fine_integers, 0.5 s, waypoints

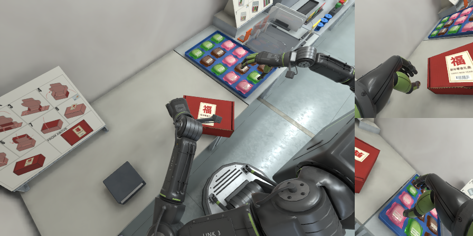R 463 -233 934, 28 12 -95, 87 38 31, 83, tips 15 -2 124, 21 96 125, 4 96 126, -12 96 121, -27 97 106. L 479 188 945, 25 -10 -96, -89 38 -27, 21, tips 15 -29 124, 21 -65 125, 4 -65 126, -12 -65 121, -28 -67 109. Base. Camera 181 429 1597, 39 -29 -87, -60 -80 0
46298,-23294,93365,16177,24618,3842,8330,1538,-227,12403,2104,9595,12516,428,9611,12553,-1231,9625,12140,-2740,9709,10608,47916,18753,94543,-16412,24795,-3349,2075,1513,-2894,12441,2113,-6470,12530,438,-6467,12553,-1236,-6537,12146,-2755,-6746,10944,0,0,0

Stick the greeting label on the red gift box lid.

34576,-14523,85701,13349,26883,3580,8342,1539,-276,12412,2144,9666,12547,432,9587,12548,-1220,9553,12168,-2772,9676,10641,44263,5281,91024,-13861,28093,-284,2102,1522,-2912,12448,2057,-6488,12529,440,-6424,12536,-1241,-6552,12177,-2752,-6777,10943,-6,1,2
